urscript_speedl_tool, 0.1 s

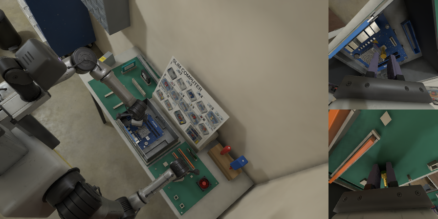R 155 1237 218, 0 100 -1, 13 -1 -99, 18. L -51 1164 484, 2 100 0, 14 0 99, 24. Base. Camera 1254, 7 90 44, 100 -8 0

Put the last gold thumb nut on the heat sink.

speedl(in_tool([0.000, 0.000, 0.000, 0.00, 0.00, 0.00]), a=5) # right
rq_move(176) # right
speedl(in_tool([0.000, 0.000, 0.000, 0.00, 0.00, 0.00]), a=5) # left
rq_move(190) # left
set_base([0.000, 0.000, 0.00])
